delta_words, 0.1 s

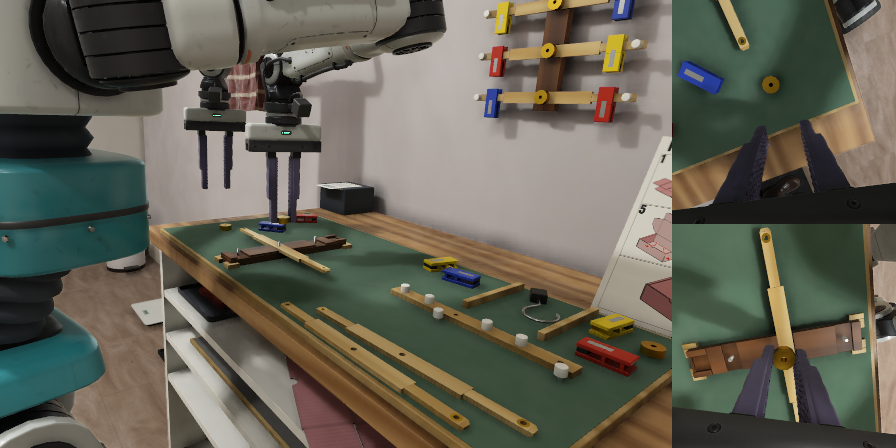R -91 189 841, 1 100 -1, -95 1 -31, 24. L -267 168 1054, -1 100 0, -92 -1 -38, 38. Base. Camera 279, 1 23 97, 100 -4 0

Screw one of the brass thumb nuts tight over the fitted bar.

R left 8 away 5 ccw 2 close 23 L right 0 B500500500
